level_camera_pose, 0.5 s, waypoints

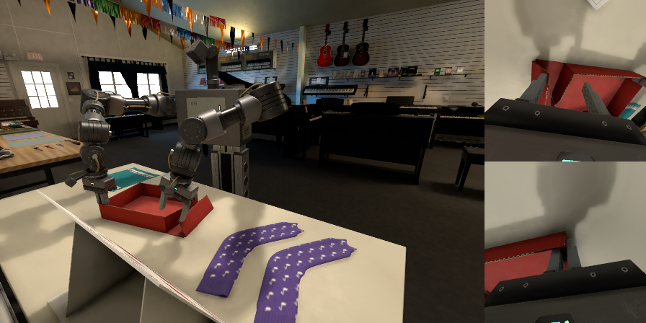R -528 414 760, -1 100 0, -94 -1 35, 9. L -235 377 655, -34 93 12, -87 -36 32, 70. Base. Camera 1254, -1 30 95, 100 2 0
R368603440499600500406499535009 L441594414466593512413464532070 B500500500

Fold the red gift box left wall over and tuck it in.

R368605440500600500406500535000 L451596410474596509410472533062
